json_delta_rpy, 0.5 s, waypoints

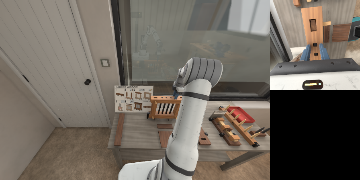R 574 -261 1069, 0 1 -100, -99 11 0, 28. Base. Camera 10 142 1613, 78 -8 -62, -10 -100 0

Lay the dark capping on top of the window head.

{"arm": {"position": {"x": -4.0, "y": 4.8, "z": 18.0}, "rotation": {"roll": -0.2, "pitch": -0.2, "yaw": 1.0}, "grip": 0.62}, "base": {"forward": 0.0, "left": -0.1, "turn_left": 0.0}}
